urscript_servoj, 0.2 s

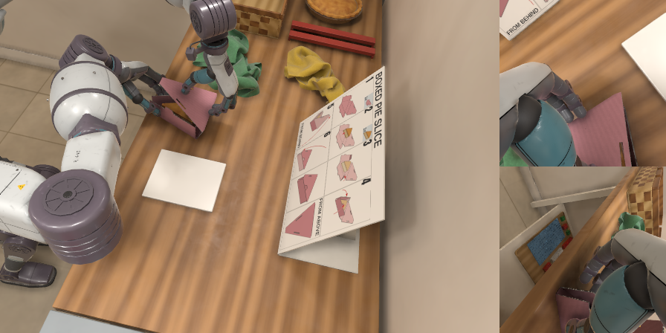R joints 132 22 -98 132 -136 74 -158, 586 129 35, 64 -23 -74, 17 97 -16, 48, tips 23 27 153, 30 103 154, 6 88 154. L joints 148 37 -109 100 103 -80 46, 705 104 86, -52 13 -85, -82 19 53, 72, tips 21 -12 153, 29 -102 154, 6 -107 154. Torso joints 294. Camera 756 -633 857, 9 56 -82, 99 0 10
servoj([2.3115, 0.3856, -1.7055, 2.2972, -2.3746, 1.2939, -2.7557]) # right
rq_move(153) # right
set_thumb([0.023, 0.027, 0.153]) # right
set_index([0.030, 0.103, 0.154]) # right
set_middle([0.006, 0.088, 0.154]) # right
servoj([2.5819, 0.6512, -1.9000, 1.7410, 1.7992, -1.3890, 0.7983]) # left
rq_move(101) # left
set_thumb([0.021, -0.012, 0.153]) # left
set_index([0.029, -0.102, 0.154]) # left
set_middle([0.006, -0.107, 0.154]) # left
set_torso([0.294])

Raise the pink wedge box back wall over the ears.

servoj([2.3123, 0.3873, -1.7052, 2.2941, -2.3727, 1.2909, -2.7595]) # right
rq_move(156) # right
set_thumb([0.022, 0.028, 0.153]) # right
set_middle([0.006, 0.087, 0.154]) # right
servoj([2.5663, 0.6562, -1.9084, 1.7561, 1.7916, -1.3829, 0.8047]) # left
rq_move(104) # left
set_thumb([0.021, -0.013, 0.153]) # left
set_index([0.030, -0.103, 0.155]) # left
set_middle([0.006, -0.106, 0.154]) # left
